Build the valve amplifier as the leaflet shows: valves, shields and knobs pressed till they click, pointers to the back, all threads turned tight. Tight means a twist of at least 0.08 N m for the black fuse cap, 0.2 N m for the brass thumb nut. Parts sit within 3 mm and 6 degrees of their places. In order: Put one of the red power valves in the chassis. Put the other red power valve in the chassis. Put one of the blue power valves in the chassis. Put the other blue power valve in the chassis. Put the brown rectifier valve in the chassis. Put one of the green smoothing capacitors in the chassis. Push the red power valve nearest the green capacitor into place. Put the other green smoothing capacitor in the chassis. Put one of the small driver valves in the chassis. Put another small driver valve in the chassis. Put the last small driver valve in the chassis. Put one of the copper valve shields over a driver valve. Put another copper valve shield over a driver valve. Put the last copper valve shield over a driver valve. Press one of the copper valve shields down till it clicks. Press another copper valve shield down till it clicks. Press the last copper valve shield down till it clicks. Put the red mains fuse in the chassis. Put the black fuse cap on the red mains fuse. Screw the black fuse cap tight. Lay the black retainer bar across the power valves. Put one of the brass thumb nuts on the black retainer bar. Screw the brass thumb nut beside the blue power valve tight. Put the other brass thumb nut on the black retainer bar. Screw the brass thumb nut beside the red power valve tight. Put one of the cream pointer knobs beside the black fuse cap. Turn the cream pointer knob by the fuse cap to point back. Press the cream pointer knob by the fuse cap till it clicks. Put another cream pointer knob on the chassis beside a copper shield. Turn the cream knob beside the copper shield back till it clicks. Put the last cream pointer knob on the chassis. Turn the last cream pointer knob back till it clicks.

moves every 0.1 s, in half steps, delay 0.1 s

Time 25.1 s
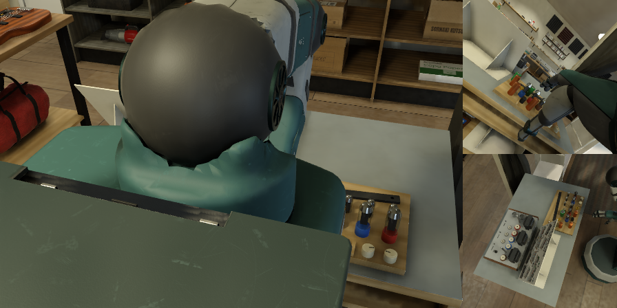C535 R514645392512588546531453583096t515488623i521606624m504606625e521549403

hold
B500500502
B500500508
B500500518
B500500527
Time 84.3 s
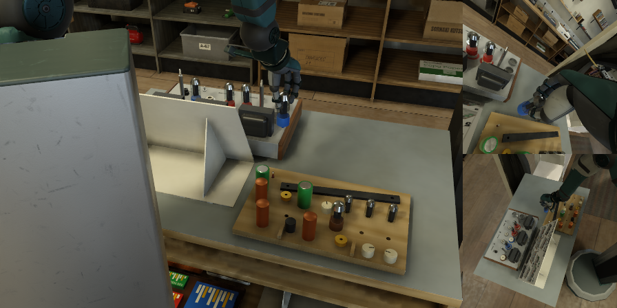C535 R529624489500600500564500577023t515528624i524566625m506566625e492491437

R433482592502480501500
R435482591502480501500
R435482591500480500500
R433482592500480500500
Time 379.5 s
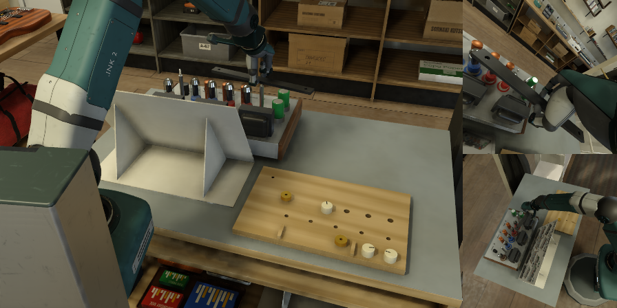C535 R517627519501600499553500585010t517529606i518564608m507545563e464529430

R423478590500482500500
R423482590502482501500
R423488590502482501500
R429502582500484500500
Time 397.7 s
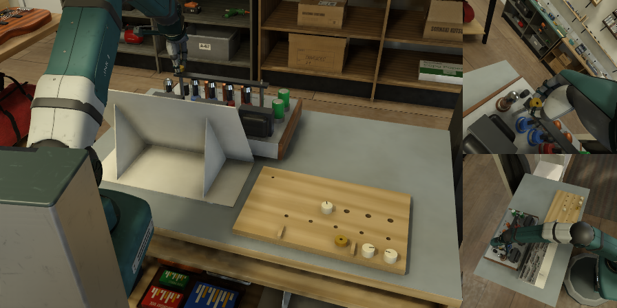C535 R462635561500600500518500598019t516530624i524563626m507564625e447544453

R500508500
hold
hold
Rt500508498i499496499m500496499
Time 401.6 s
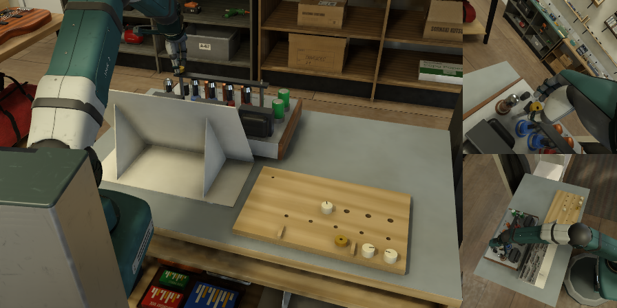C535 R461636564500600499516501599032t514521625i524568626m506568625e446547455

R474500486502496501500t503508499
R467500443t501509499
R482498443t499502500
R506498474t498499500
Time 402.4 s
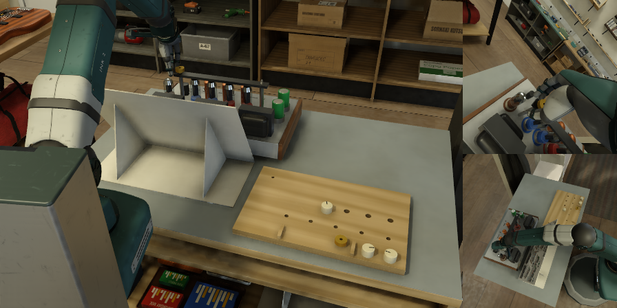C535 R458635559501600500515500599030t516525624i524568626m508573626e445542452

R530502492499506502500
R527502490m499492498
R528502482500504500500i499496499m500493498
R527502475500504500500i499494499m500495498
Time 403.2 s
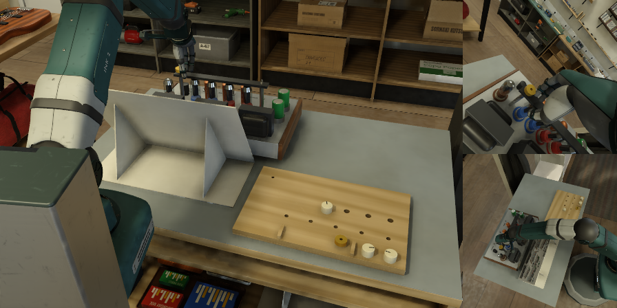C535 R468635555500600500521500598028t515525624i523568625m507567625e448540450

R496502560i500496499
R491502524500498500500i501503501
R483496494500498500500i501505501
R474498486500496500500i501505501
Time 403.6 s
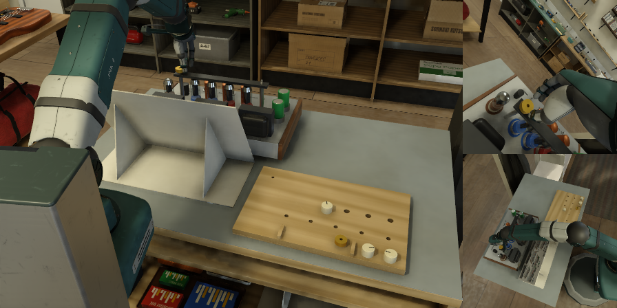C535 R467636564500600500519500598027t513524624i524564625m507568625e449548456

R468500494500496500500t504501500
R466500506500494500500
R475500521t506504500
R485500524t505506499
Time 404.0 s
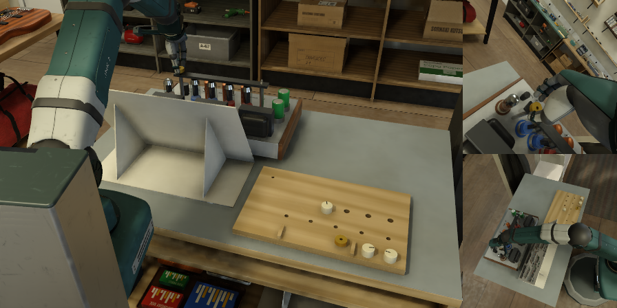C535 R461636563500600499516500599032t513521625i524568625m507568625e446547455

R476500485502498501500t504508499
R469500444502496501500t501508499
R481498445t499502500
R503500475500500500500t497499500
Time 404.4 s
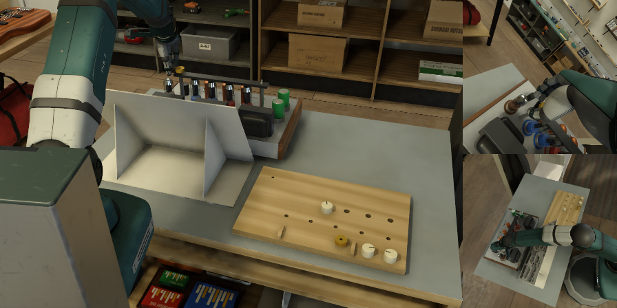C535 R455636558500600500514500599026t518528624i524568625m507569625e444543453

R511504496t497498500
hold
R508500497m498499500
hold
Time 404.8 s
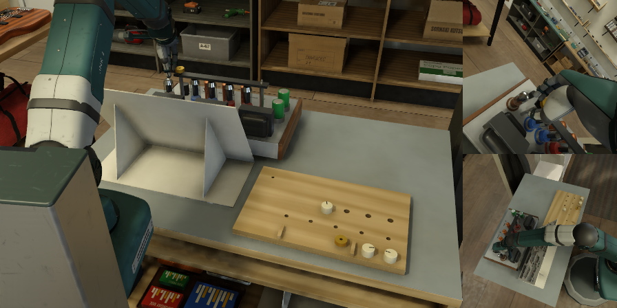C535 R455636557501600501514499599028t515526624i524568625m508569626e444541451

R509502500
R520502505499504502500
R531502510
R539502507500506500500m498497499
R538502498499506502500
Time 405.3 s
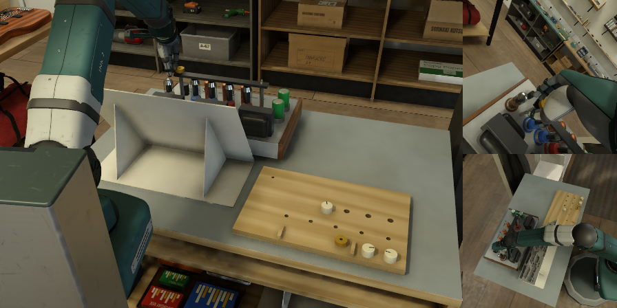C535 R457636559501600500515500599029t515526624i524568625m507572626e445542452

R533502491497506501500m498492498
R527502490m499491498
R525502483500504500500m500493498
R525502474500504500500i498493499m500495498
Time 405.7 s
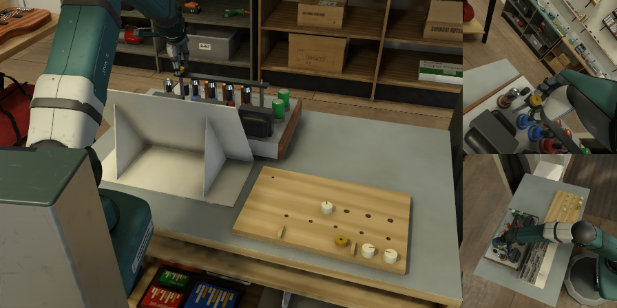C535 R463636558500600500518500598030t515526624i525574626m505568625e447543452

R522500473500504500500i497490498m501501500
R518502484i497486498m501503501
R509500528i498485498m501504501
R501502569
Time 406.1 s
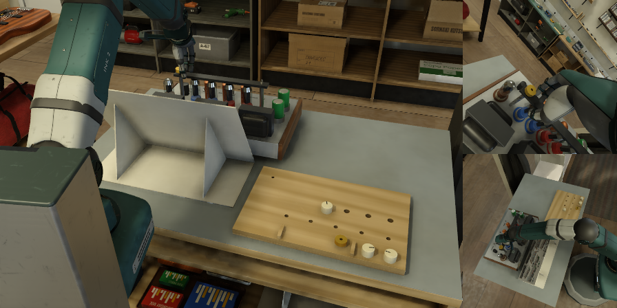C535 R468636555500600501521499598028t515526624i523570625m506566624e449540450

R496502560500498500500i500497499
R491500524500498500500i501504500
R481496493500496500500i501506501
R474498484t502501500
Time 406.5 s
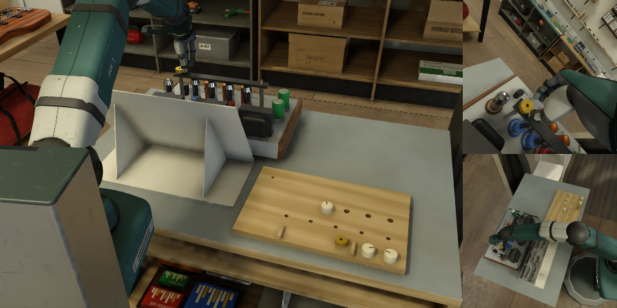C535 R467636565500600500520500598026t513524624i523563624m506568625e449548456

R468500494500496500500t504500500
R466500506500494500500t506501500
R475500521t507503500
R484500526502498501500
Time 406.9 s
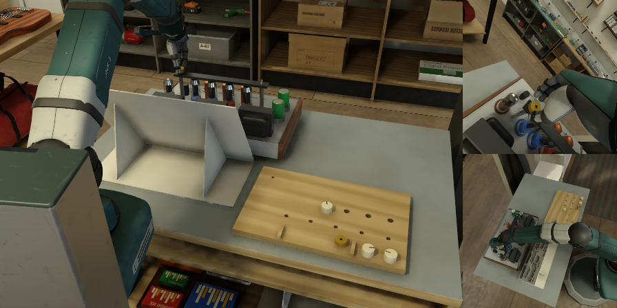C535 R462636563500600500517500599031t511522624i523568625m506568625e446547455

R476502485502498501500t503507499
R468500441500496500500t501507499
R482496443500498500500t498503500
R505498476500502500500t497499500
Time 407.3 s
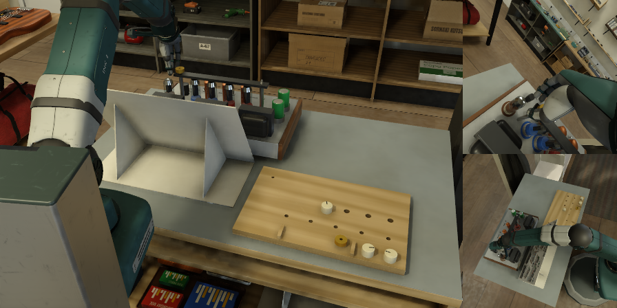C535 R456636560500600500514500599027t518526624i523568625m506568625e444543453

R522504504
R531502510498504499500m499498500
R535502505499506502500m499497500
R537504497499506502500
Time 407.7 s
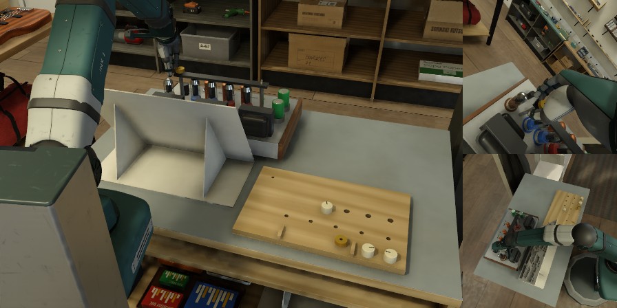C535 R457636559501600500515500599030t516526624i523568625m508573626e445542452

R534504494500506500500m498492498
R529502489m498491498
R526502481498504499500m499492498
R525502474497504501500i499493499
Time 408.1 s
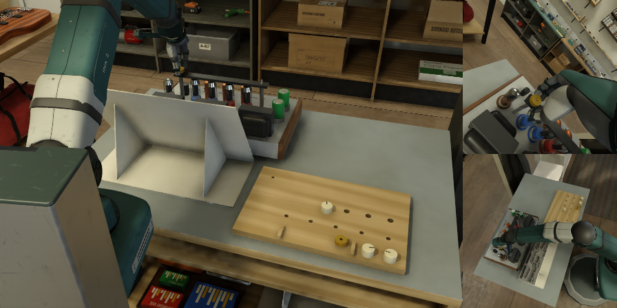C535 R463636558501600501518499598031t515525624i524574626m506568625e447542452

R521502474499504502500i499489499m501501500
R516502485500504500500i499486498m501503500
R509500528498500499500i499486498m501504501
R501502569498498499500
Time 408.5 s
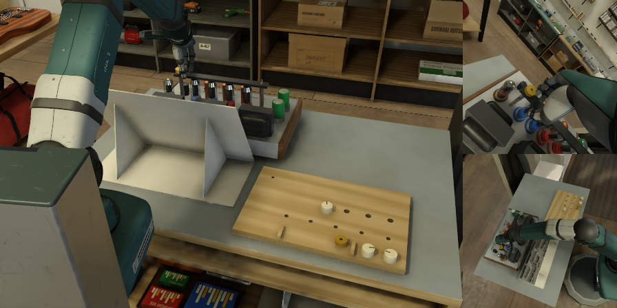C535 R468636555500600501521499598028t515525624i524571626m506566625e449540450

R495502562500498500500
R491502524500498500500i501503500
R483496494i501505501
R474498484502496501500t502502500i501505501
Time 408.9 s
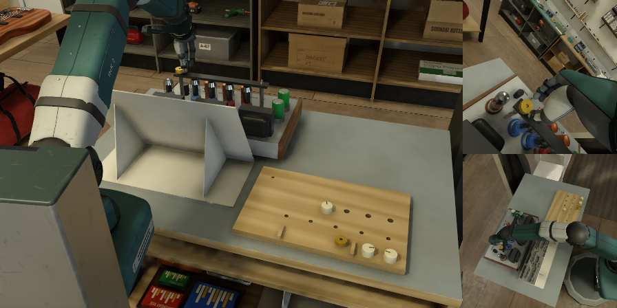C535 R467636565500600499520501598027t513524624i523563624m507568625e449548456

R466500493500496500500
R466500506500494500500t505502500
R476500522t506504500
R485500524500498500500t506506500
